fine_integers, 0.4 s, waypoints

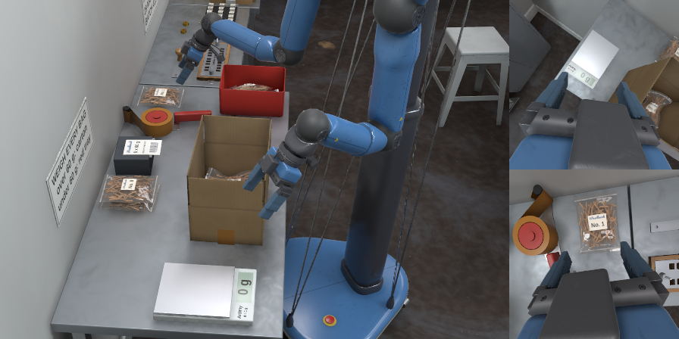R 381 -586 926, 47 -17 -87, -35 -94 0, 94. L 440 301 1104, 57 1 -82, 1 -100 -1, 94. Base. Camera 856 1311 2112, -29 -71 -64, -93 36 2
38069,-58647,92586,29026,-5320,7788,9400,43959,30143,110366,-29891,-84,-9438,9356,0,0,0

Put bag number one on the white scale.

38183,-58414,92665,29000,-5304,7760,9400,44128,30413,110212,-29936,-96,-9419,9400,-501,-1211,-18
